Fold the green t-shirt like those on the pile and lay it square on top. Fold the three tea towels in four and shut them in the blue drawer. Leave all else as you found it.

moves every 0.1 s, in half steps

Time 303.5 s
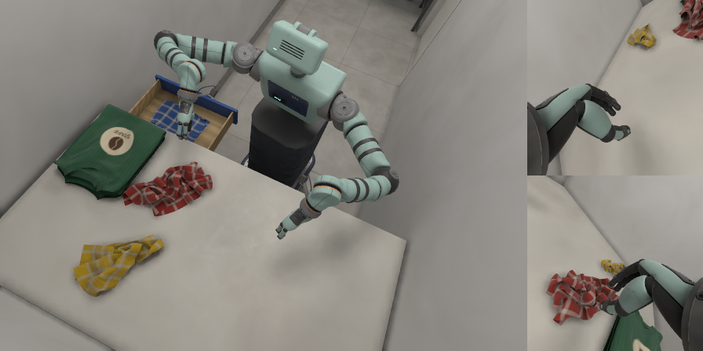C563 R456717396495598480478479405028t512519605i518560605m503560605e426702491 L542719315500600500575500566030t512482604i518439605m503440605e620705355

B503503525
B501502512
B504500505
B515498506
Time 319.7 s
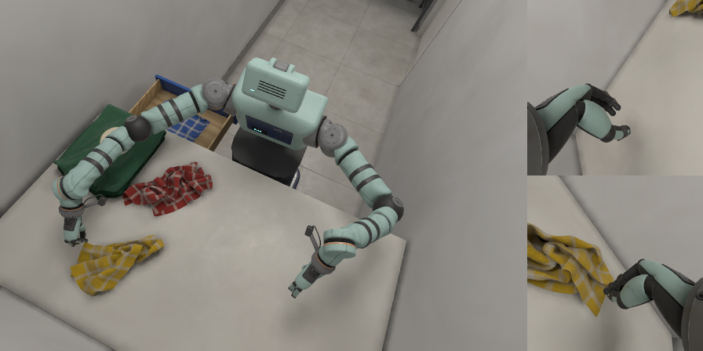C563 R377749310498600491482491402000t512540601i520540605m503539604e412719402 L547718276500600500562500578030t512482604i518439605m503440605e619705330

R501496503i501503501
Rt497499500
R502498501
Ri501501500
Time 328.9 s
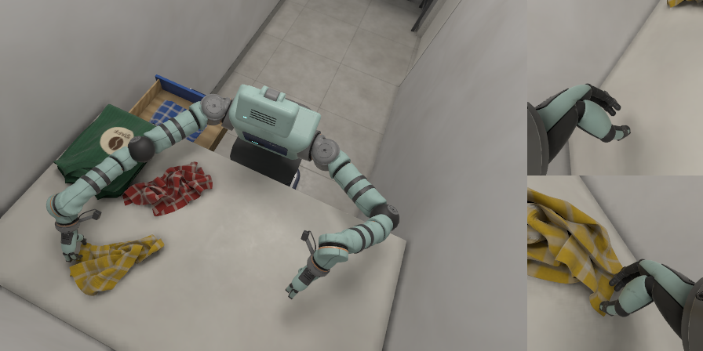C563 R371764305500600500483500401030t512518605i518560606m503561606e415728387 L547731276500600500562500578030t512482604i518439605m503440605e621717327

R502514504
R504510505
hold
hold
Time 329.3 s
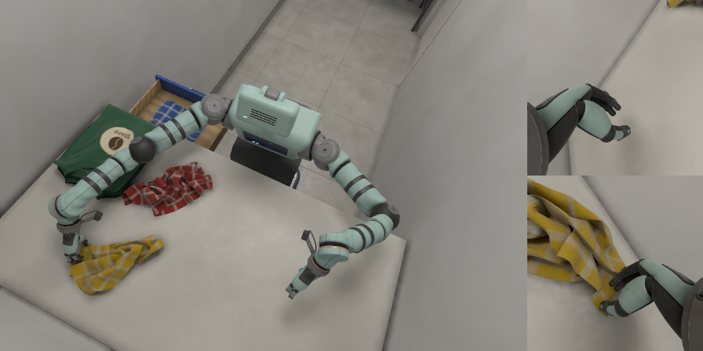C563 R371766304500600500483500401029t513519604i518560605m503560605e416729387 L547731276500600500562500578030t512482604i518439605m503440605e621717327

hold
Rt500504500i500495500m500495500
hold
Rt500505500i500494500m500495500
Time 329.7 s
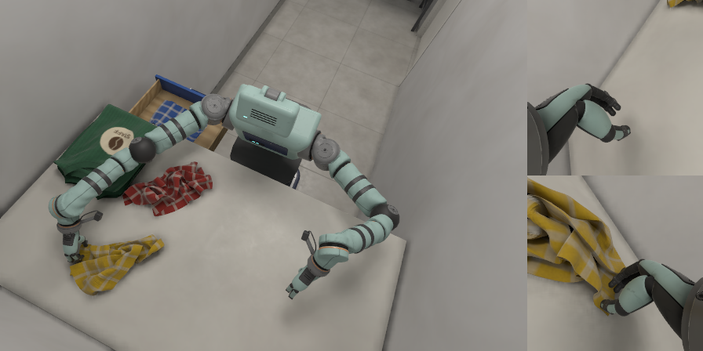C563 R371766304500600500483500401023t512521604i518557605m503556605e416729387 L547731276500600500562500578030t512482604i518439605m503440605e621717327

Rt500504500i500494500m500495500
Rt500504500i500494500m500495500
Rt500504500i500494500m500495500
Rt500504500i500494500m500495500
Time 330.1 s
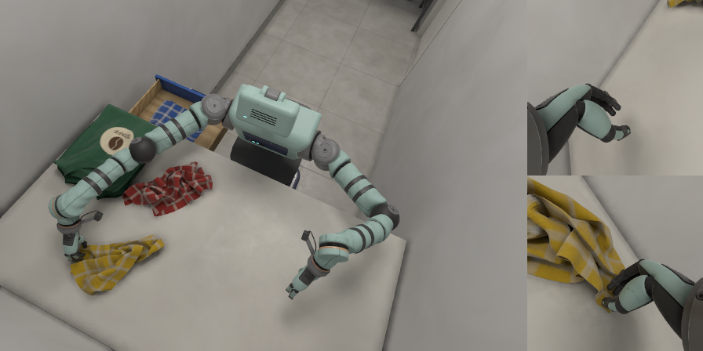C563 R371766304500600500483500401012t512525604i518550606m503550605e416729387 L547731276500600500562500578030t512482604i518439605m503440605e621717327

Rt500505500i500494500m500495500
Rt500505500i500494500m500495500
Rt500505500i500494499m500495500
Rt500505500i500494499m500495500
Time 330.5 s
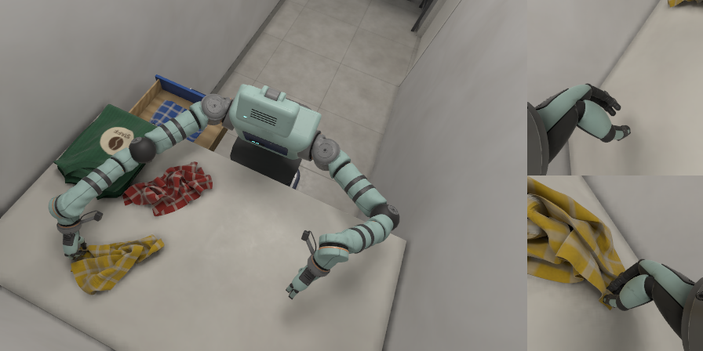C563 R371766304500600500483500401001t513530605i518543606m503544605e416729387 L547731276500600500562500578030t512482604i518439605m503440605e621717327

Rt500505500i500495499m500495500
Rt500506500i500495499m500494500
Rt501507498m500498499
Rt502523491i498485494m501492496
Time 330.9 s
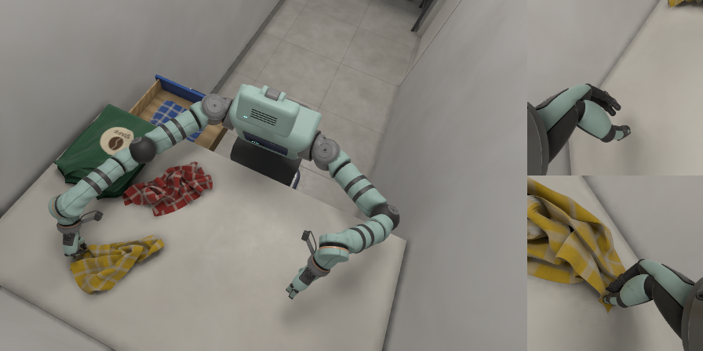C563 R371765304500600500483500401000t512530606i518542606m503542606e416729386 L547731276500600500562500578030t512482604i518439605m503440605e621717327

Rt505536481i496476487m501487492
Rt506541475i496473483m501485491
Ri496474484
hold
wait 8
